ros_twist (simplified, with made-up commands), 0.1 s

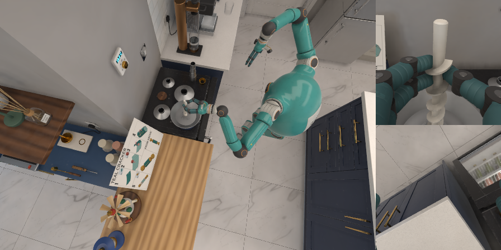R 372 5 1153, 0 0 -100, 0 100 0, 126, tips 0 -75 146, 12 74 147, -12 74 147. L 470 602 1162, 88 43 -20, 44 -90 0, 7, tips 0 12 145, 12 -12 147, -12 -12 147. Base. Camera 114 916 2135, 24 -22 -95, -72 -69 -3

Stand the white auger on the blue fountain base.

right_twist: {linear: {x: 0.000, y: 0.000, z: 0.000}, angular: {x: 0.00, y: 0.00, z: 0.00}}
right_gripper: {position: 0.126}
right_thumb: {thumb_x: 0.000, thumb_y: 0.000, thumb_z: 0.000}
right_index: {index_x: 0.000, index_y: 0.000, index_z: 0.000}
right_middle: {middle_x: 0.000, middle_y: 0.000, middle_z: 0.000}
left_twist: {linear: {x: 0.003, y: -0.005, z: -0.001}, angular: {x: -0.03, y: 0.06, z: 0.09}}
left_gripper: {position: 0.000}
left_thumb: {thumb_x: 0.000, thumb_y: 0.000, thumb_z: 0.000}
left_index: {index_x: 0.000, index_y: 0.000, index_z: 0.000}
left_middle: {middle_x: 0.000, middle_y: 0.000, middle_z: 0.000}
cmd_vel: {linear: {x: 0.000, y: 0.000}, angular: {z: 0.00}}
